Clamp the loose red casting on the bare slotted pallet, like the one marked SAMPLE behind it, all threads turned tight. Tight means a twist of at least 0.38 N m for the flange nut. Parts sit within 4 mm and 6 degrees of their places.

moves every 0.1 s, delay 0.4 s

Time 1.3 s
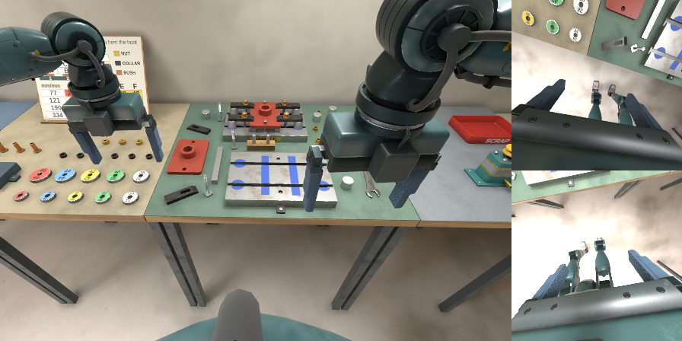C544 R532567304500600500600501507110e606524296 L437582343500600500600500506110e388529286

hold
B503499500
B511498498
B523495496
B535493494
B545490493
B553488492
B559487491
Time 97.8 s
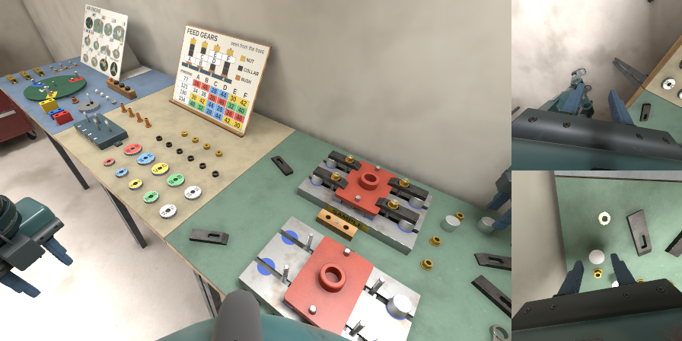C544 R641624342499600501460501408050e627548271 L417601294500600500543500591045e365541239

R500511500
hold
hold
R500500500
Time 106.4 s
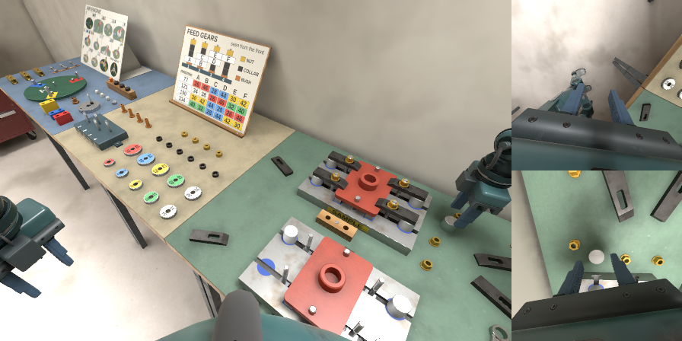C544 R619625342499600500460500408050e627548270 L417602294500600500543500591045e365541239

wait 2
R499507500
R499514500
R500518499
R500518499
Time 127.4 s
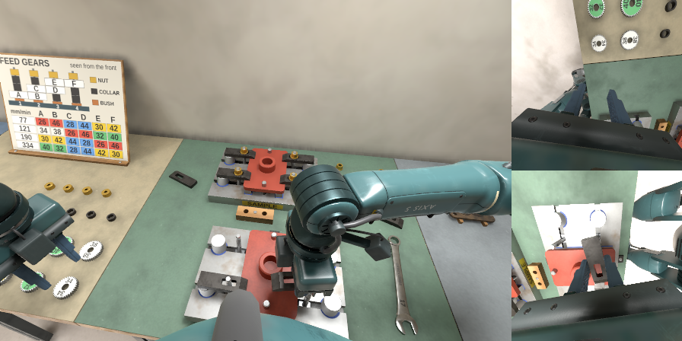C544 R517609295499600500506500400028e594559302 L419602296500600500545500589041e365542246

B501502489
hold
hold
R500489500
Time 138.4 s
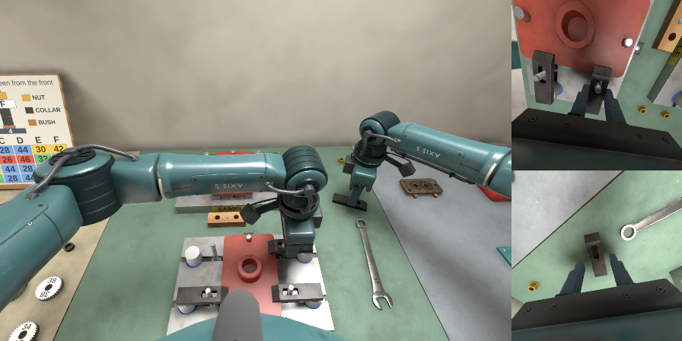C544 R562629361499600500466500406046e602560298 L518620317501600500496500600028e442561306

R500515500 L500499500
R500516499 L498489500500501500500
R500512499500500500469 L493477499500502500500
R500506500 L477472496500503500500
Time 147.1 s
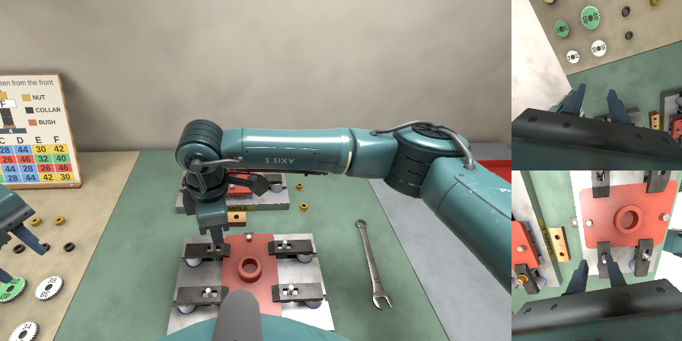C544 R481609321499600500526500403033e556555315 L407597297501600500546500589041e365540234

R538510526500469500500
R538512526500468499500
R537514526500468499500
R537515526500468500500
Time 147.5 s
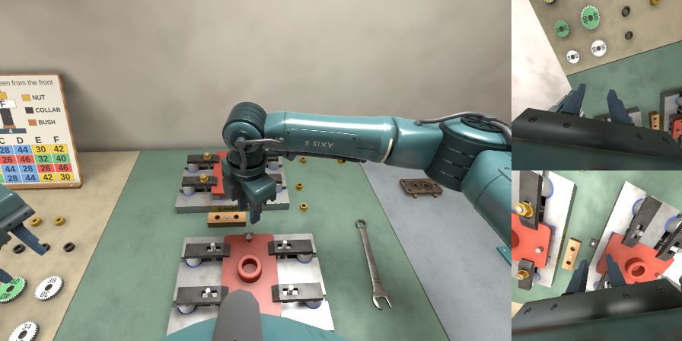C544 R496609332499600500566500425033e570552314 L407597297501600500546500589041e365540234

R537518526500468500500
R537522526500469500500
R531526522500474500500
R521527515500481499500
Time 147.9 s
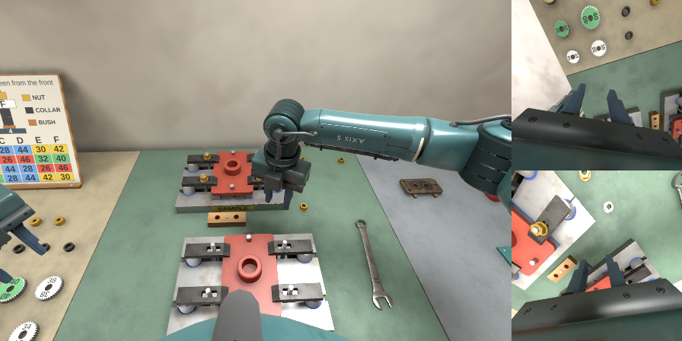C544 R512614343499600500593501462033e581552311 L407597297501600500546500589041e365540234

R512521507500489499500
R504510503
R501502501
hold
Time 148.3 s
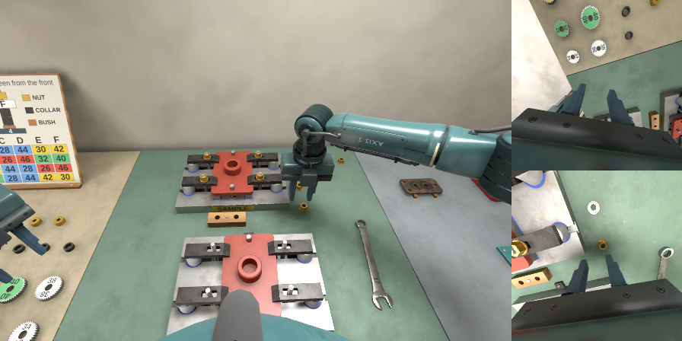C544 R527623354498600500600502504033e586555309 L407597297501600500546500589041e365540233

hold
hold
hold
hold
R499507500
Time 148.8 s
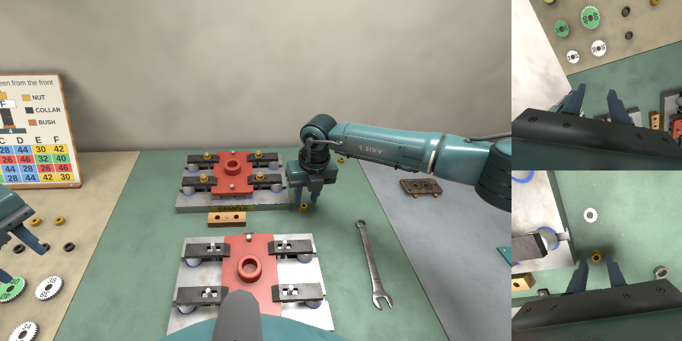C544 R530629356499600500599501514033e586557308 L407597297501600500546500589041e365540234

R499514500
R499516500
R499511500
R500506500
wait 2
R500500500500500500474
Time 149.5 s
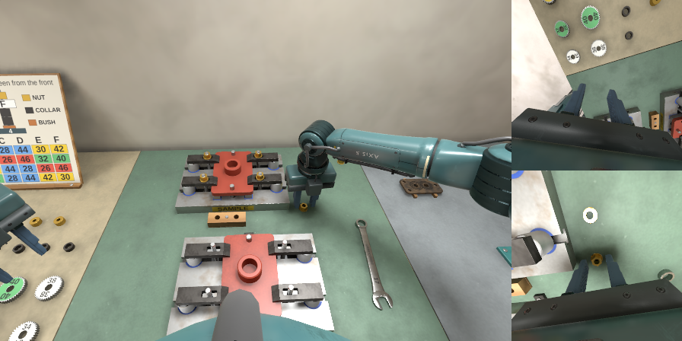C544 R530633356499600500599501514033e585559308 L407597297501600500546500589041e365540234

hold
hold
hold
hold
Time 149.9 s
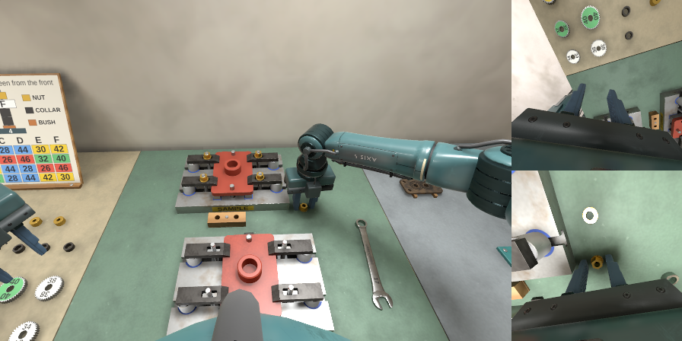C544 R530635356499600500599501514033e584560308 L407597297501600500546500589041e365540234

hold
hold
hold
R500489500
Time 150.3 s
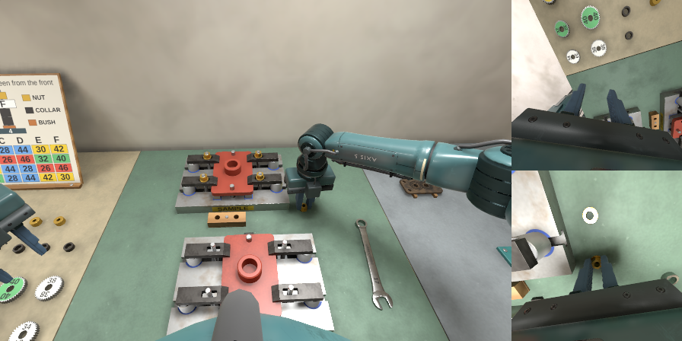C544 R530635356499600500599501514016e584560308 L407597297501600500546500589041e365540234

R499477499
R497467495500497500500
R494462488500492500500
R490460478500486500500
R485462468500481500500
R483466462499477500500
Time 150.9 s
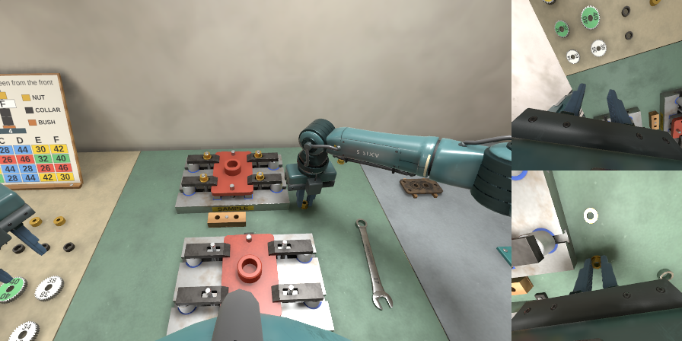C544 R530630356499600500599501514016e585558308 L407597297501600500546500589041e365540233

R482468460499475500500
R481471458499474500500
R480476456499473500500
R480485455499473500500
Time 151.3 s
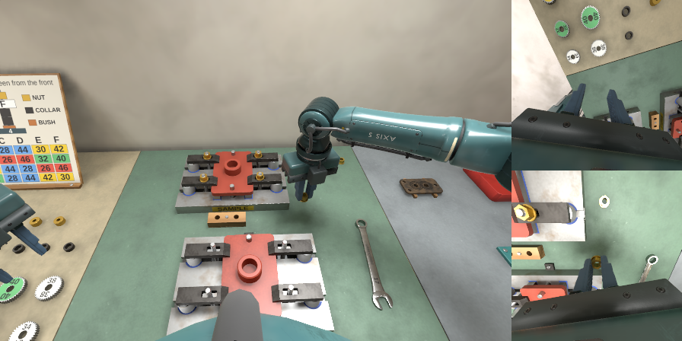C544 R526614347499600501595500532016e590550308 L407597297501600500546500589041e365540234

R482496459500475500500
R488508473500483500500
R495515489
R499512497499499500500
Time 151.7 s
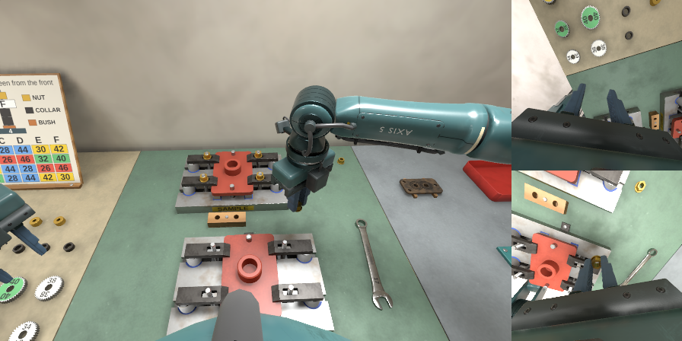C544 R518602329499600500576500565016e591545308 L407597297501600500546500589041e365540234

R500505500
hold
hold
hold
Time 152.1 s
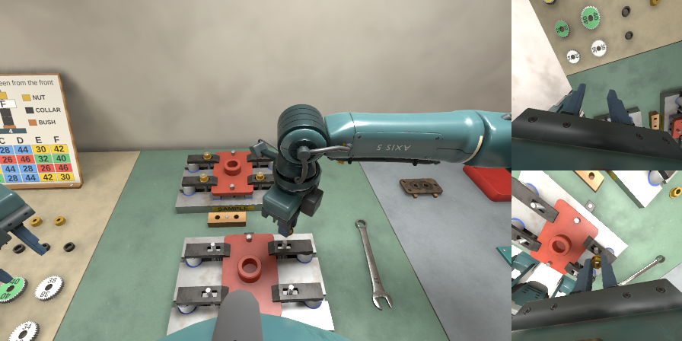C544 R513603317500600500557500582016e588546309 L407597297501600500546500589041e365540234

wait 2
R499509500
R499518501
R499520500
R499515500
R499511500
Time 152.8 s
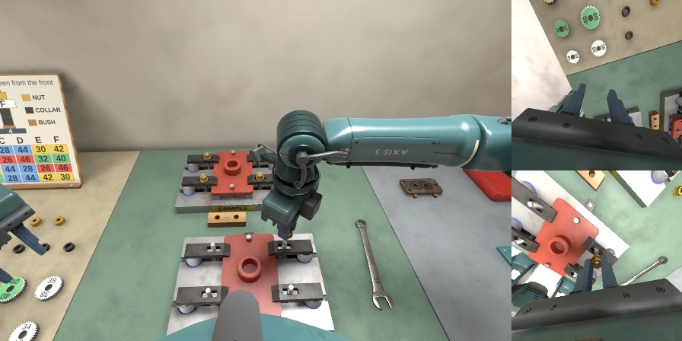C544 R513605317500600499557501582016e588547309 L407597297501600500546500589041e365540234

R500510500
R500509500
R500507500
R500504500
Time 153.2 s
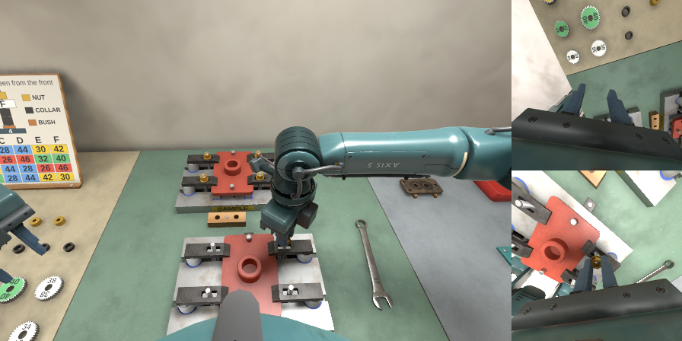C544 R513612317500600499558501582016e588550309 L407597297501600500546500589041e365540233

hold
hold
R500502500500523500500
R500502500500546500500
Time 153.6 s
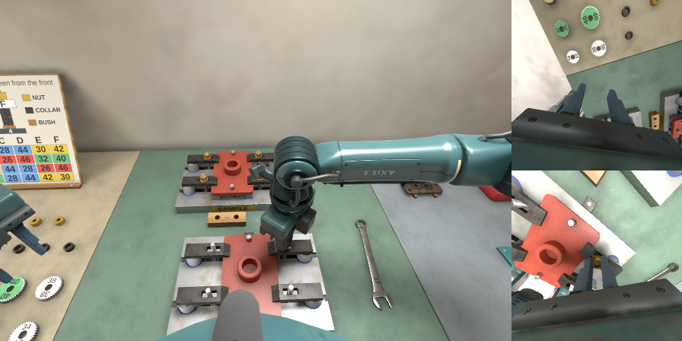C544 R513616317500600499558501582016e587552309 L407597297501600500546500589041e365540234

R501502500500556500500
R501502500500557500500
R500502499500558500500
R500502499500558500500
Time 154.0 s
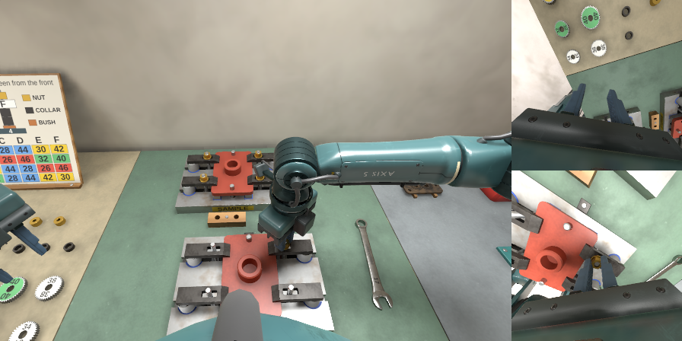C544 R513616317500600500574500567016e587553309 L407597297501600500546500589041e365540234

R500502499500558501500
R500502500500558501500
R500502500500558500500
R500502500500557500500
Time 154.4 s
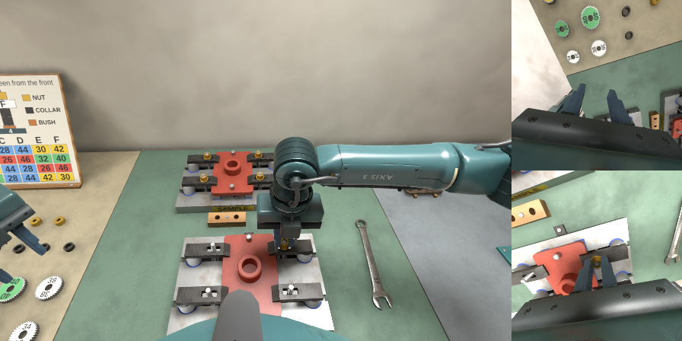C544 R513616317500600500600500491016e588556308 L407597297501600500546500589041e365540234

R500502500500557500500
R500502500501558500500e501508497
R500502500501558500500
R500502500501558500500
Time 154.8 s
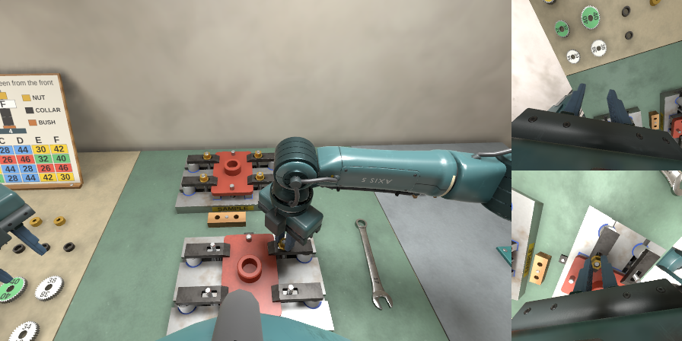C544 R513616317500600499568500427016e588560307 L407597297501600500546500589041e365540234

R500502500500557500500
R500502501501557500500
R500502501501558500500
R500502501501558500500
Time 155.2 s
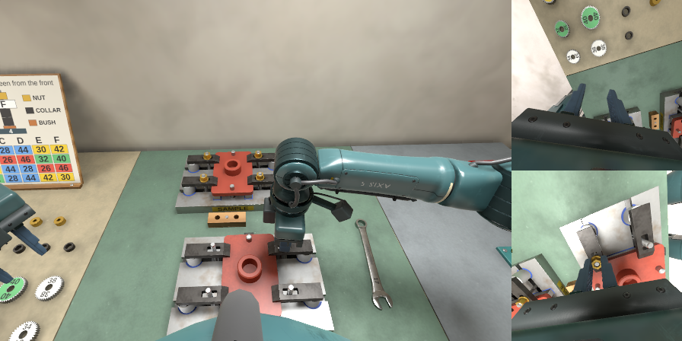C544 R513616317500600499482499402016e588563306 L407597297501600500546500589041e365540234

R500502501500558500500
R501502501500558500500
R501502501501558499500
R501502501501558499500e498506498
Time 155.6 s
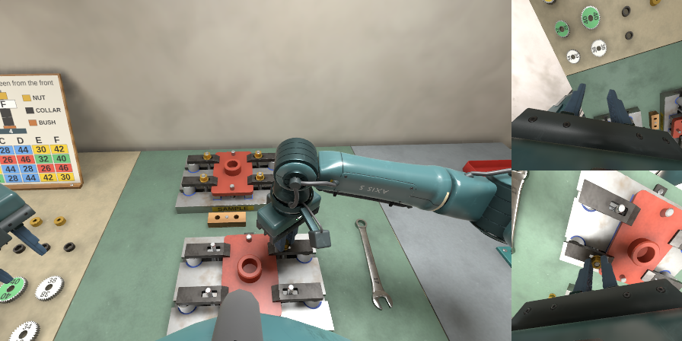C544 R513616317499600499415499447016e587568304 L407597297501600500546500589041e365540234

R501501501500558499500e501498501
R501501501500558500500
R502501500500558499500
R501501500500553499500
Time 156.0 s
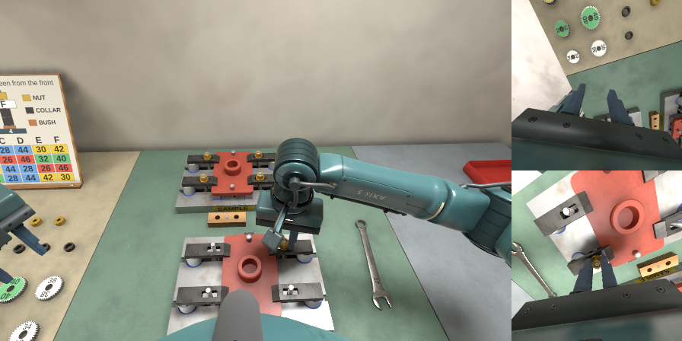C544 R513616317499600499404499527016e586573302 L407597297501600500546500589041e365540234

R501501500500534499500
R501501500500513500500
hold
hold
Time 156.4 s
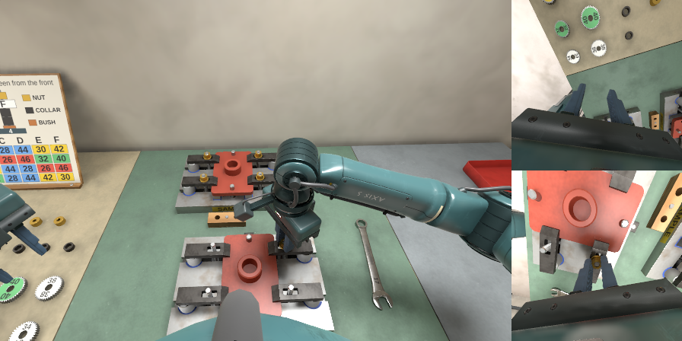C544 R513616317499600499455500590016e586575301 L407597297501600500546500589041e365540234

R500501500500499499510
R500501500500494499509
R500501500500476500500
R500500500500457500500
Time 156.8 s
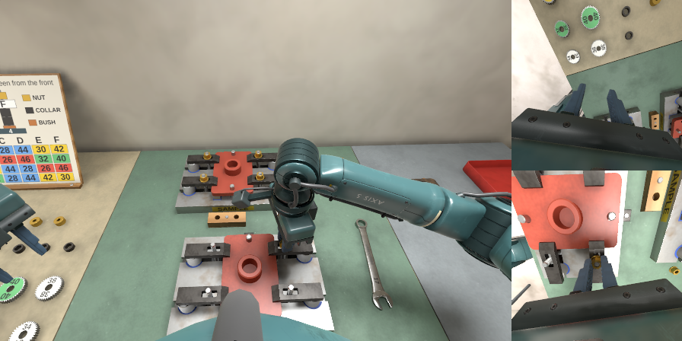C544 R513616317499600500475500597016e585577300 L407597297501600500546500589041e365540234

R500500500500447500500
R500499500499445500500
R500500500499445500500
R500500500500445500500
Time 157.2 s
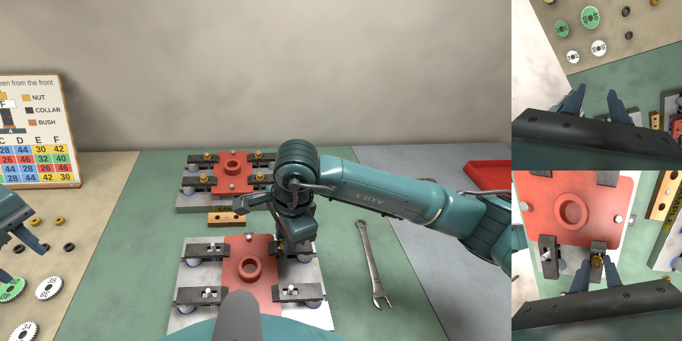C544 R513616317499600500453500588025e585576301 L407597297501600500546500589041e365540234

R500500500500445500500
R500499500500445500500
R500500501500445500500
R500500500500445500500
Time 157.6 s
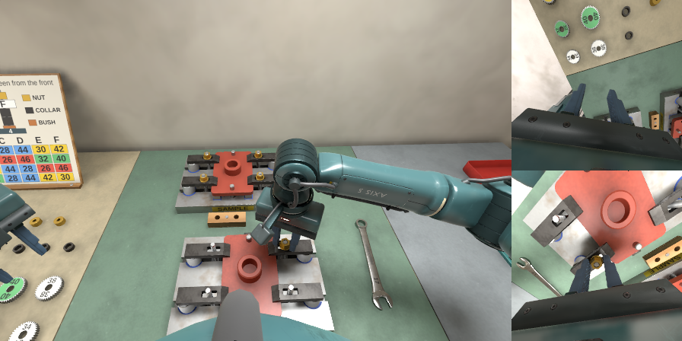C544 R513616317500600499404500528025e587571303 L407597297501600500546500589041e365540234

R500500500499445500500
R500500500499445500500
R500500501500445501500
R500500500500445501500
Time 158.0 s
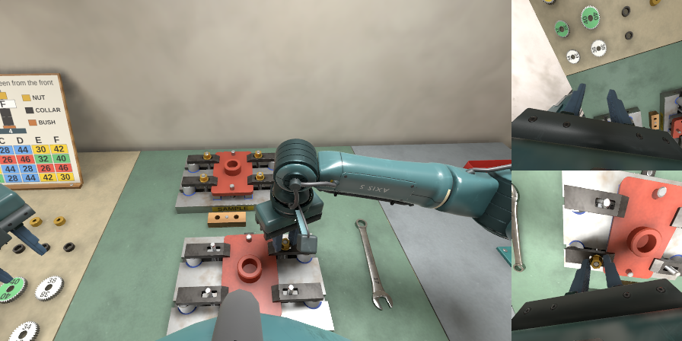C544 R513616317500600500413500450025e587566304 L407597297501600500546500589041e365540234

R500500499500445500500
R500500500500445500500
R500500500500445500500
R500500500500446500500
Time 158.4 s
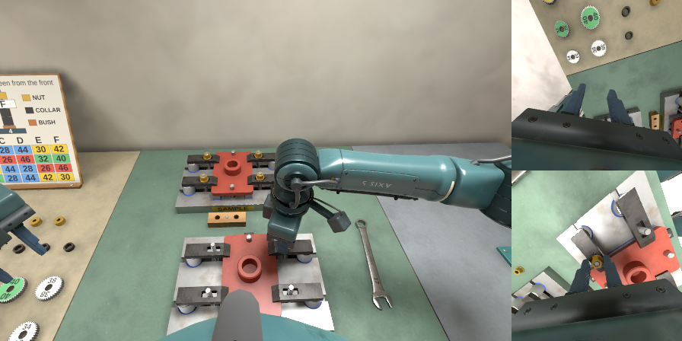C544 R513616317499600500476499403025e588562306 L407597297501600500546500589041e365540234

R500500500500445500500
R500500500500445500500
R500500501500445500500
R500500500500445500500
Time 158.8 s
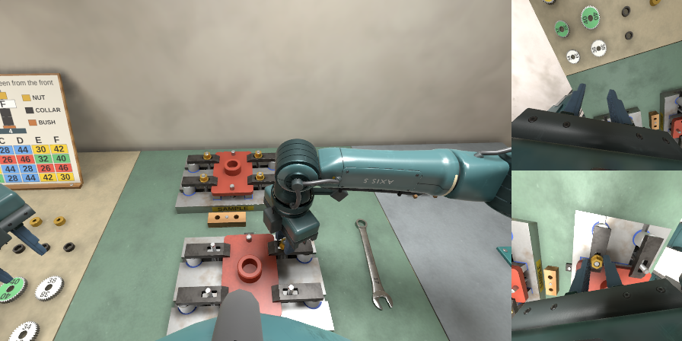C544 R513616317499600500553500415025e588559307 L407597297501600500546500589041e365540234

R500500500500445499500
R500499500500445499500
R500500500499445500500
R500500500499449500500
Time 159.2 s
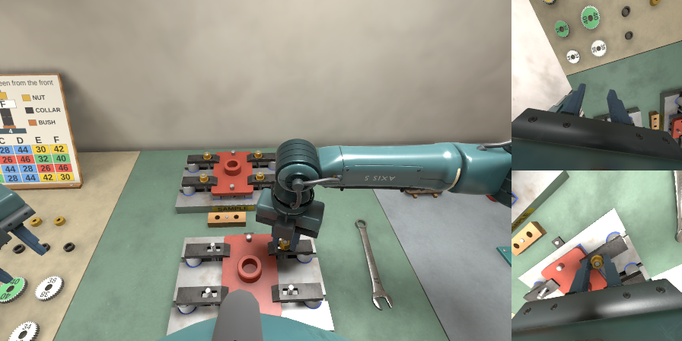C544 R513616317499600500598501479025e588556307 L407597297501600500546500589041e365540234

R500500500500468500500
R500500500500488500500
R500500500
R500500500500500500500
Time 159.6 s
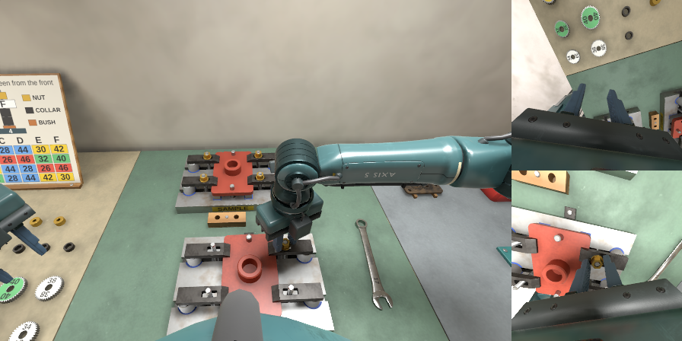C544 R513616317499600499583501556025e588553308 L407597297501600500546500589041e365540234

R500500500500502500482
R500500500500514500500
R500500500500528500500
R500500500500542500500
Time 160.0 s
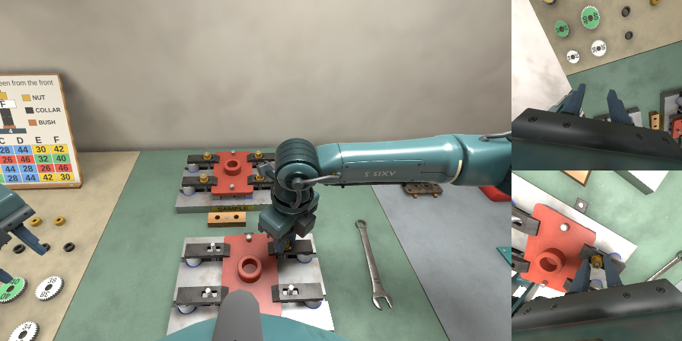C544 R513616317500600499571501571025e588552308 L407597297501600500546500589041e365540234

R500500500500551500500
R500500500500556500500e500504499
R500500500500557500500
R500500500500557500500
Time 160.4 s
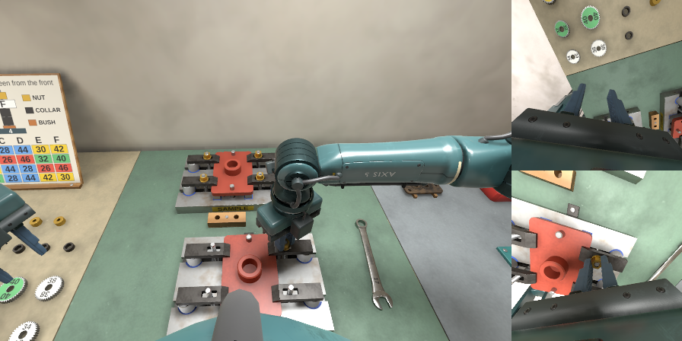C544 R513616317499600499587501548016e588552308 L407597297501600500546500589041e365540234

R500500500500557500500
R500500500500557500500
R500500500500557500500
R500500500501557500500
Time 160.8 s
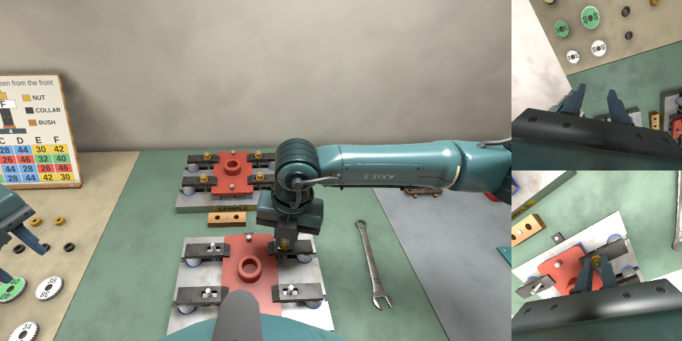C544 R513616317499600499595500470016e588555308 L407597297501600500546500589041e365540234

R500500499501557500500
R500500500500557500500
R499500500500557500500
R499500500500557500500
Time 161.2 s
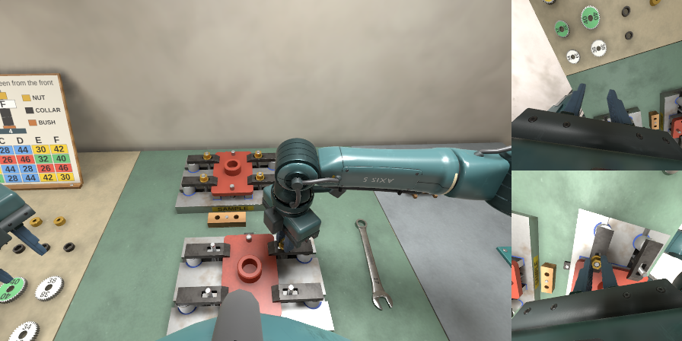C544 R513616317499600499551499414016e588558307 L407597297501600500546500589041e365540234

R500500500500556500500e499507498
R500500500500557500500
R500501500500557500500
R500501500501557500500
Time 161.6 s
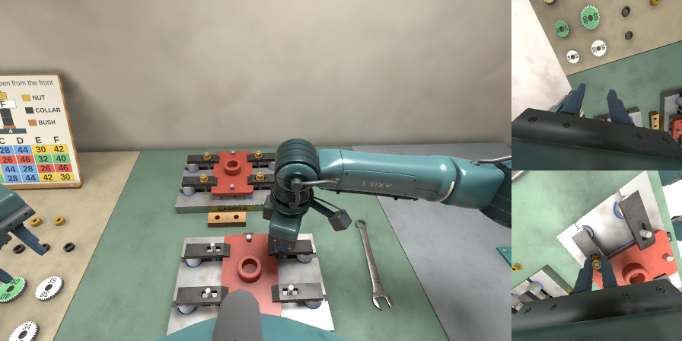C544 R513616317500600499461499408016e588562306 L407597297501600500546500589041e365540234

R500500500501557500500
R500500500500557500500
R500500500500557500500
R500501500500557500500
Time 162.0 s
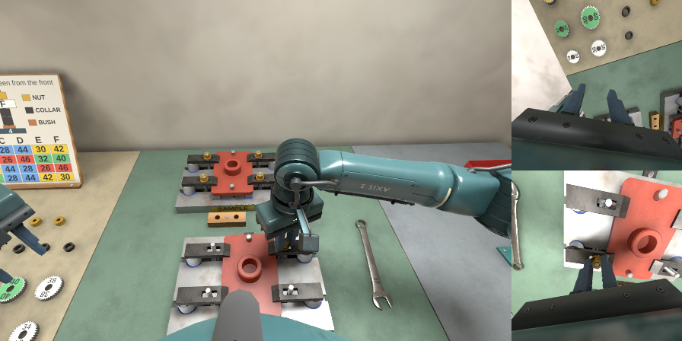C544 R513616317499600499406499466016e588566305 L407597297501600500546500589041e365540234

R500501500500557500500
R500501500500557500500
R500501500500553500500e497509496
R500500500500534500500
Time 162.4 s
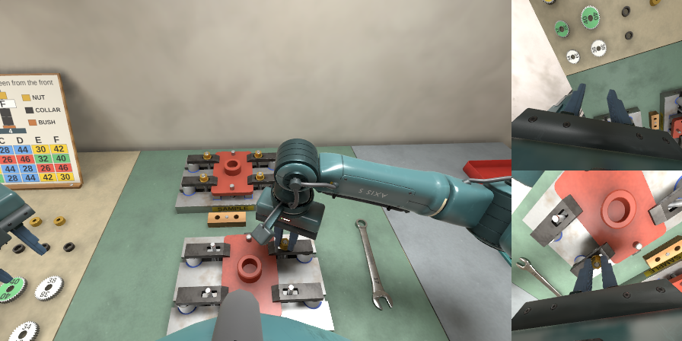C544 R513616317499600499412500547016e587571303 L407597297501600500546500589041e365540234

R500500500500513500500
hold
hold
R500500500500499499510
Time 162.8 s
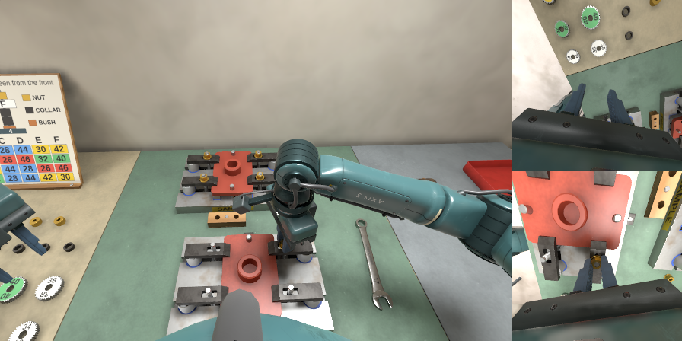C544 R513616317499600499464500593016e586576301 L407597297501600500546500589041e365540234

R500500500500495500509
R500500500500476500500
R500500500500457500500
R500500500500448500500
R500500500500445500500
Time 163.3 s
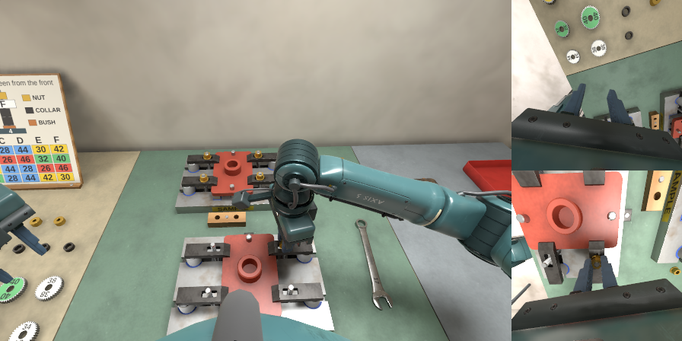C544 R513616317499600499474501597018e585576300 L407597297501600500546500589041e365540234

R500500500500445500500
R500500500500445500500
R500500500500445500500
R500500500499445500500
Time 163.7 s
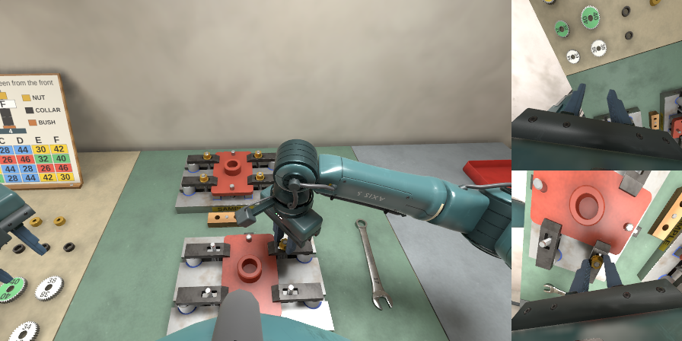C544 R513616317499600500430500571025e586573302 L407597297501600500546500589041e365540234

R500500500499445500500
R500500500500446500500
R500500500500445500500
R500499500500445500500
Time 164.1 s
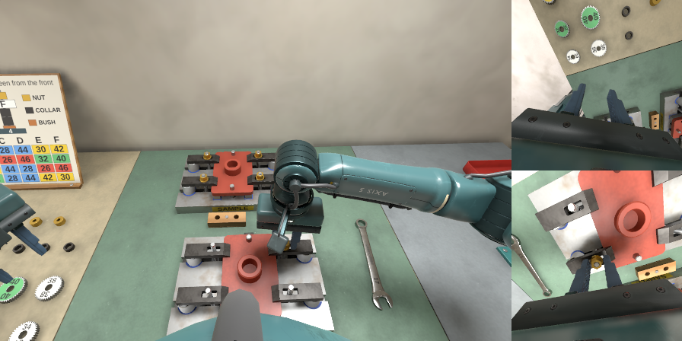C544 R513617317500600500400500498025e587568304 L407597297501600500546500589041e365540234

R500500500500445500500
R500500500499445501500
R500500500499445500500
R500500501500445500500
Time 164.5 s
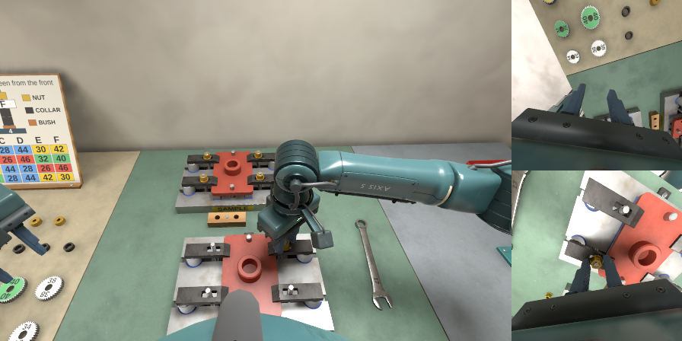C544 R513616317500600500432499427025e588564305 L407597297501600500546500589041e365540234

R500500500500445500500
R500500500500446500500
R500500500500445500500
R500500500500445500500
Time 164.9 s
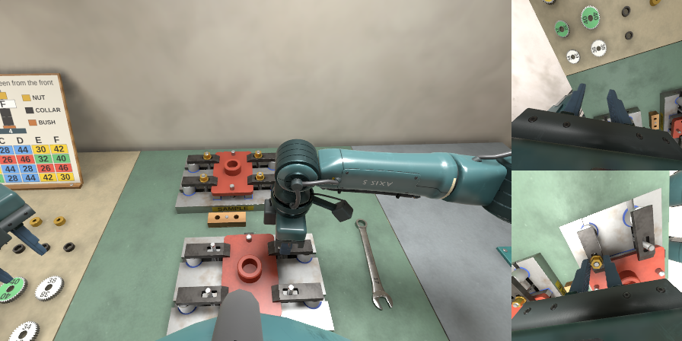C544 R513616317499600499505499400025e588560306 L407597297501600500546500589041e365540234

R500500500500445500500
R500500500499445500500
R500500500499445500500
R500499500500445500500
